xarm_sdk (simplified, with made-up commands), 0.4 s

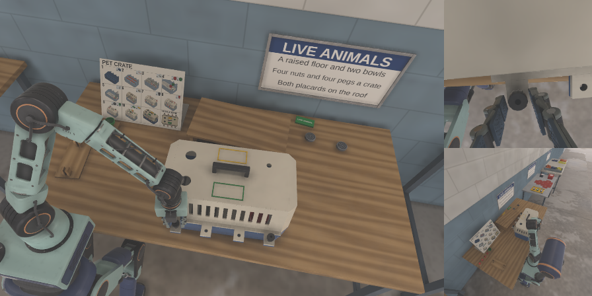R 145 -389 191, 0 1 -100, 22 -98 -1, 37. Base. Camera -222 -567 1192, 58 6 -81, 17 -98 5
arm.set_servo_cartesian([145.1, -389.0, 191.2, -179.7, -0.3, 12.5])
arm.set_gripper_position(226)
base.move(0.0, 0.0, 0.0)

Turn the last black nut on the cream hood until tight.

arm.set_servo_cartesian([145.4, -389.4, 190.6, -179.6, -0.3, 2.9])
arm.set_gripper_position(109)
base.move(0.0, -0.1, 0.0)
